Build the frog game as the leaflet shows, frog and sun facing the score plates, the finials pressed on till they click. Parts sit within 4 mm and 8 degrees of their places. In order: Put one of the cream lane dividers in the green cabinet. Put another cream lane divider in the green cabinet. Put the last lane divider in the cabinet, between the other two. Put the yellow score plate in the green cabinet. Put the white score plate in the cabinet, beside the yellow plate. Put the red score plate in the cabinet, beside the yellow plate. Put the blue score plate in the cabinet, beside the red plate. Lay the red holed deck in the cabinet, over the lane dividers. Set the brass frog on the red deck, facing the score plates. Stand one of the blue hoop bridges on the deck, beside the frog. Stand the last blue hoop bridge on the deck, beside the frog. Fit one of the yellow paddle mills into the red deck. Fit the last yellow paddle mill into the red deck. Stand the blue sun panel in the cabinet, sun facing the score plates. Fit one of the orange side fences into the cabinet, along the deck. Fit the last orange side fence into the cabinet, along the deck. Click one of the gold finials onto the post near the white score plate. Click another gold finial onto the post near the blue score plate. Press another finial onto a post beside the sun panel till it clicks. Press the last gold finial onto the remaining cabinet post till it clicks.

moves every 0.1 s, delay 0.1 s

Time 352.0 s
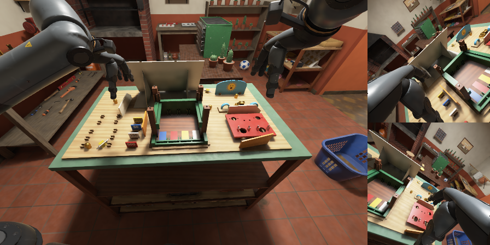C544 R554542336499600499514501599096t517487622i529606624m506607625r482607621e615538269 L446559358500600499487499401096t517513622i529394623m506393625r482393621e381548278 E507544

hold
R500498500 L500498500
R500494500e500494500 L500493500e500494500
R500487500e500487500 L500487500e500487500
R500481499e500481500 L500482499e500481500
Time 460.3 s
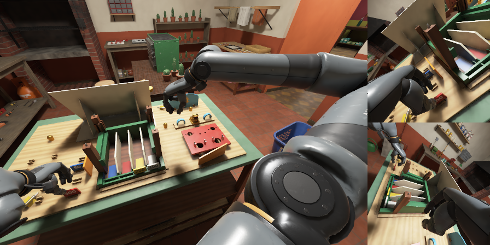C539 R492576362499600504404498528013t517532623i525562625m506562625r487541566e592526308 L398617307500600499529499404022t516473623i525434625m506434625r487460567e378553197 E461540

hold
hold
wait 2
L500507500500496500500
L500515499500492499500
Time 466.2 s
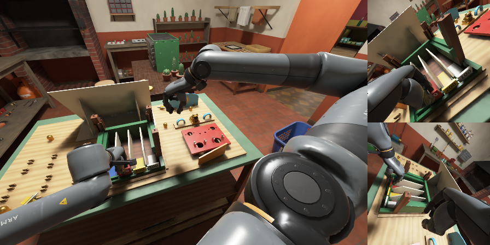C540 R492575362498600504404498528013t517532623i525562625m506562625r487541566e592526308 L443616322501600499526499403001t517463624i524445624m506446625r487458556e386562232 E461540

L500511500
L500508500
L500505500
hold
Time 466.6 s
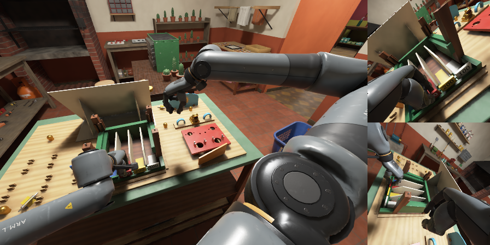C540 R492575362498600504404498528013t517532623i525562625m506562625r487541566e592526308 L443621322501600499526499403001t517463624i524445624m506446625r487458556e386565232 E461540

hold
hold
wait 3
Lt500495498i500503499m500504498
Lt499500500i500501500m500501500
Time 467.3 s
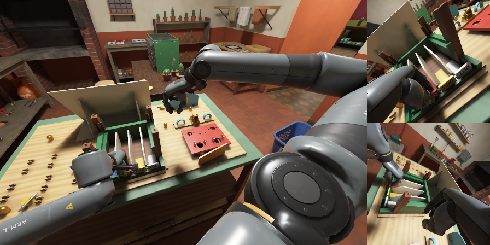C539 R492575362498600504404498528013t517532623i525562625m506562625r487541566e592526308 L443621322501600499526499403001t517463624i524445624m506446625r487458556e386565232 E461540

Lt500501500i500499500m500499500
Lt500501500i500498500m500498500
Lt500502500i500497500m500497500
Lt500502500i500497500m500497500
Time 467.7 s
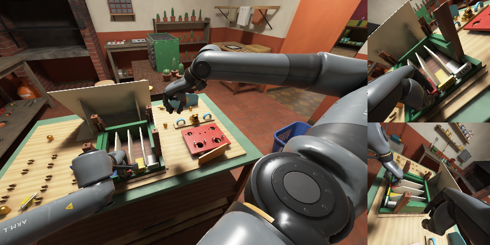C539 R492575362498600504404498528013t517532623i525562625m506562625r487541566e592526308 L443621322501600499526499403005t516465624i524444625m506444625r487458556e386565232 E461540

Lt500504500i500496500m500496500r500500501
Lt500502500m500496500r500501505
Lr500502506
Lr500502506
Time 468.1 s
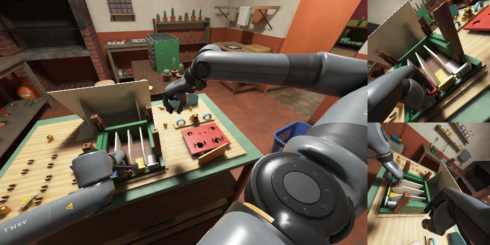C539 R492575362498600504404498528013t517532623i525562625m506562625r487541566e592526308 L443621322501600499526499403012t516468624i525439624m506440625r487459559e386565232 E461540

L500491500t501500500r500501505
L500476500r500500504e498486501
L500460500e497475502
L501448499
